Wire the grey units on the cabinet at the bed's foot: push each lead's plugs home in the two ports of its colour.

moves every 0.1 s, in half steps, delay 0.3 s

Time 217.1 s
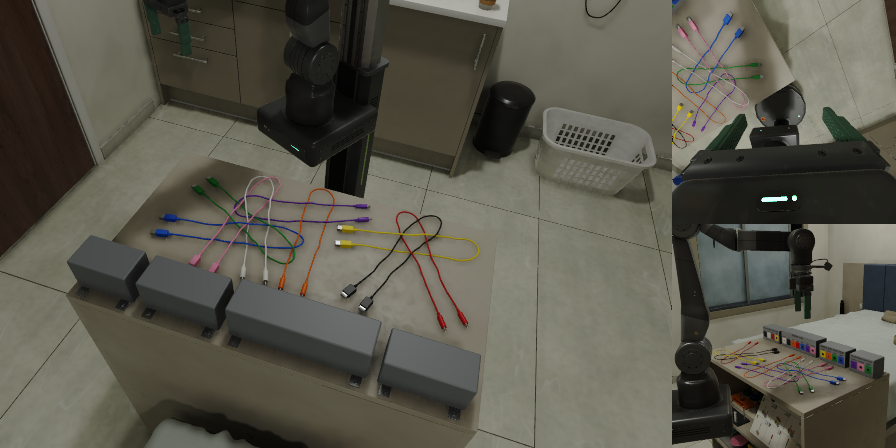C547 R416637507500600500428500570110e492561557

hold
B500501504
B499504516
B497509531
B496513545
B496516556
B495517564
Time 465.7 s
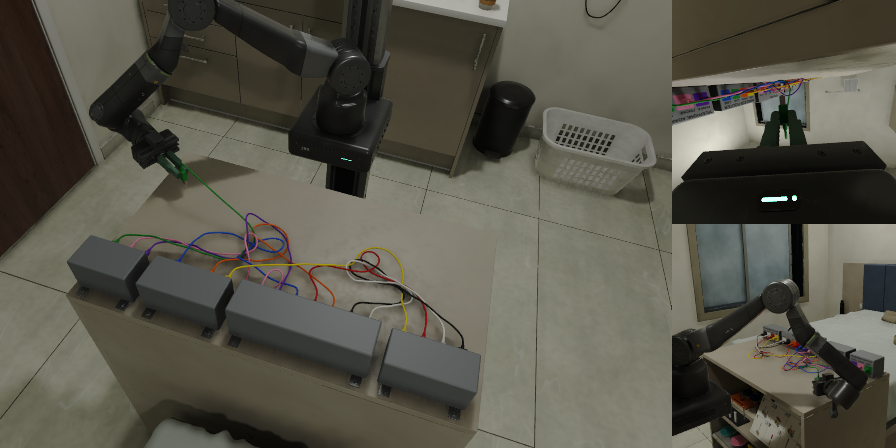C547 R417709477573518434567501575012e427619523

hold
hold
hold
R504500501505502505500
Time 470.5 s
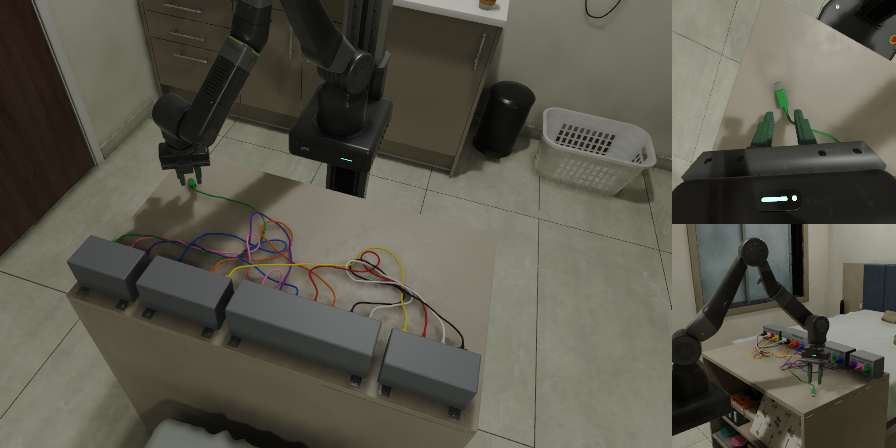C547 R422714476496598517598500522029e473586499

R498530514487480494500
R501536504
R502530501498498499500
R504522501
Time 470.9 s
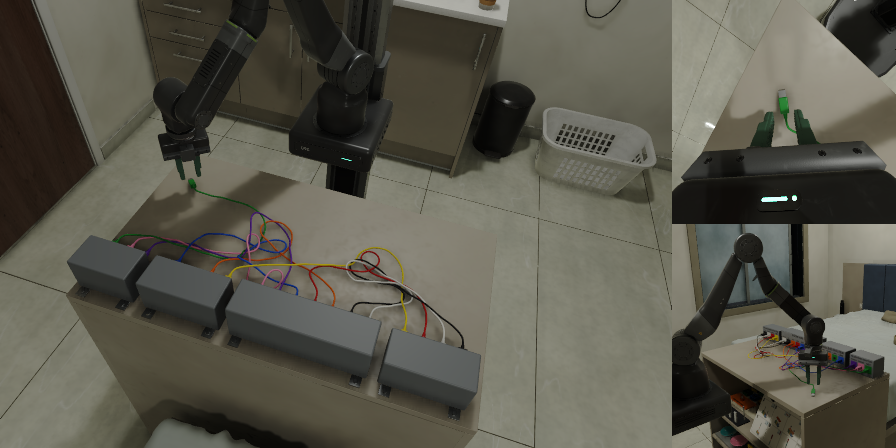C547 R421714481499600502592500540029e472582506

R501516502500500500471
R502508501
hold
hold
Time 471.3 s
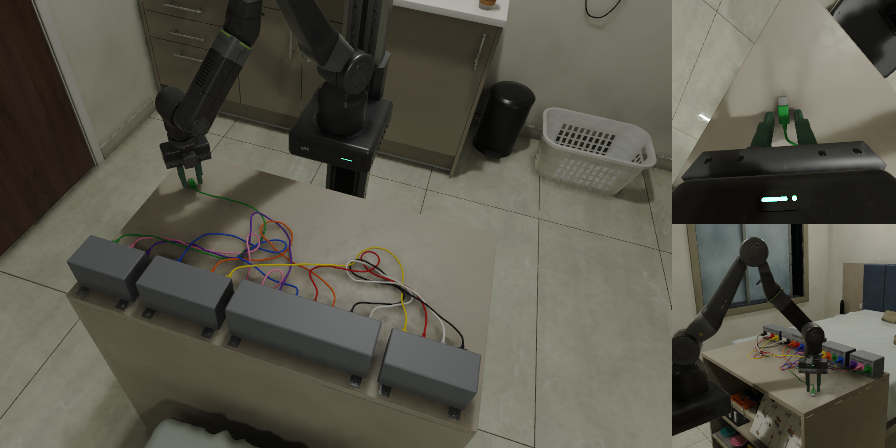C547 R421721481500600500590500544029e468586504

hold
R501498502
hold
hold
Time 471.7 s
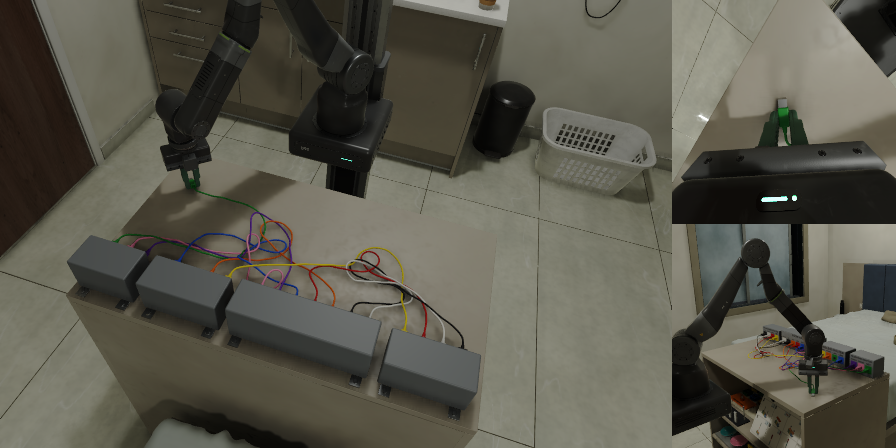C547 R421722481500600500590500544014e467587503

hold
R502470501500492500500
R503442497501482502500
R509434482503466503500
R515442461503452503500
R516464442505442504500
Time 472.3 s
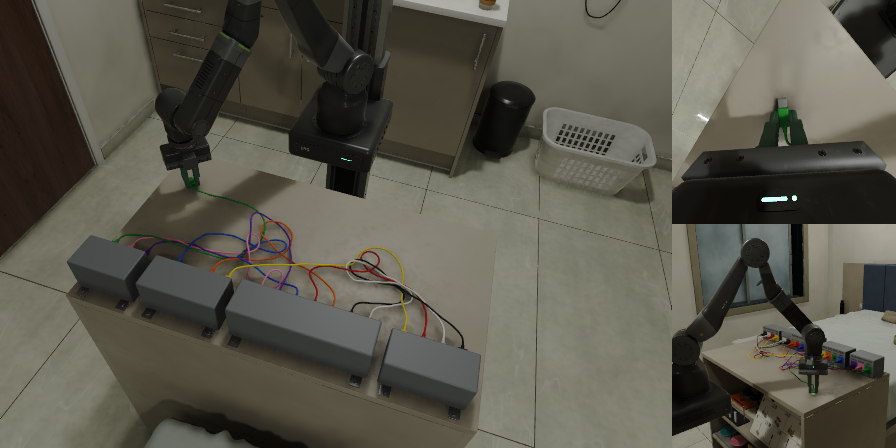C547 R420720481500600500589500546014e469585504

R519486433505436504500
R519498433503434505500
R517500436500434506500
R519498439500434506500
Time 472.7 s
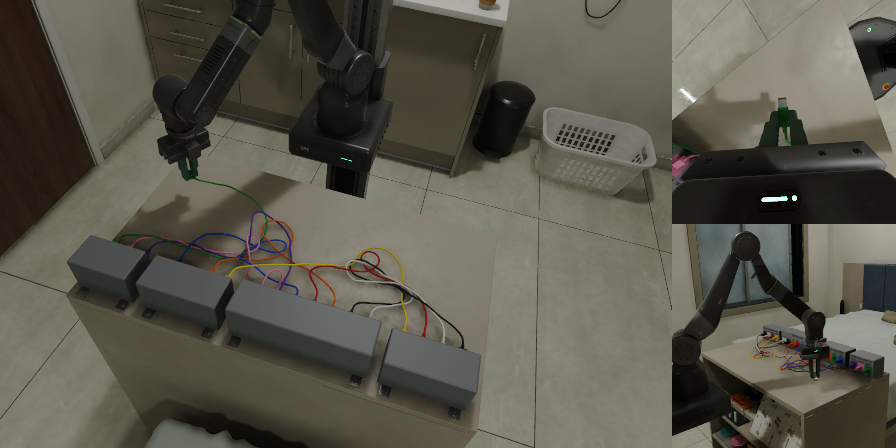C547 R423708473497600502568500573014e477581505

R518498441500434506500
R518500443500434506500
R516500442500434506500
R516498440498434506500
